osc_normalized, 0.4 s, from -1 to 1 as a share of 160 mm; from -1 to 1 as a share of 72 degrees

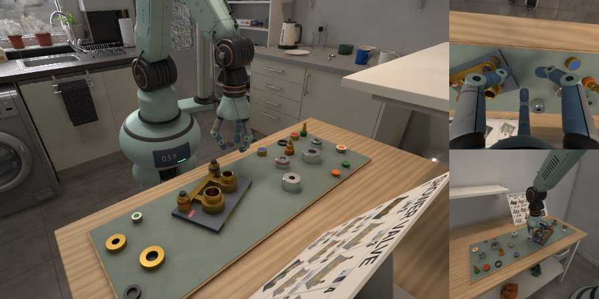R 337 115 101, 0 0 -100, 26 97 0, 44, tips 0 -31 147, 26 15 146, -26 15 146. Base. Camera 901 -203 469, -77 39 -51, 46 89 -2

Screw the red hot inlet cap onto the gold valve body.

[-0.119, 0.533, -0.029, 0.002, 0.000, 0.158, 0.37, 0.000, 0.000, 0.000, 0.000, 0.000, 0.000, 0.000, 0.000, 0.000, 0.000, 0.000, 0.000]
